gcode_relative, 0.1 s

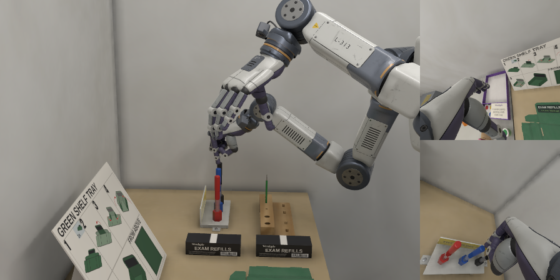R 399 -613 181, 10 -12 -99, 66 -73 16, 0, tips 21 44 80, 17 48 125, 6 44 75, -10 40 66, -22 39 60. L 625 -8 452, 0 0 -100, -100 0 0, 96, tips 15 12 123, 21 -106 124, 4 -106 125, -13 -107 122, -28 -104 102. Base. Camera 1090 915 718, -38 -88 -27, -92 40 0

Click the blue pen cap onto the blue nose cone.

T1 G91 G1 X-0.2 Y0.0 Z-4.3 A-0.3 B-0.2 C0.0 S0.0
